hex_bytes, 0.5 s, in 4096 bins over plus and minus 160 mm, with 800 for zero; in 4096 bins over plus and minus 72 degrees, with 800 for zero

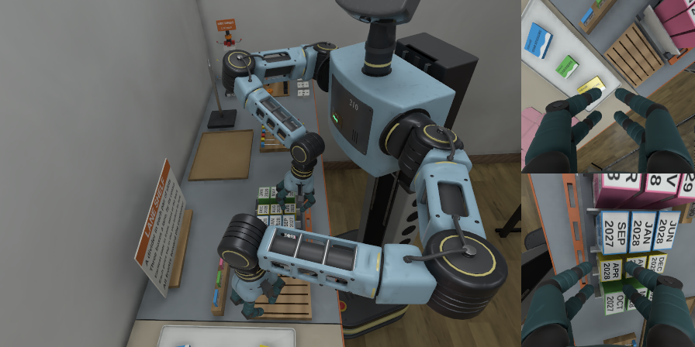R 14 730 607, -20 98 2, -98 -21 7, 41, tips 19 -28 131, 19 29 131, -19 29 131, -19 -29 131. L -77 639 277, 0 100 0, 75 0 66, 17, tips 19 16 131, 19 -16 131, -19 -17 131, -19 16 131. Base. Camera 1656, -8 70 71, 99 12 0

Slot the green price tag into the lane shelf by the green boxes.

50DBD25798968097FD8E28007E18008008178008008188008007E28008058027FF800800800D93800800800800800800800800800800800800800800800
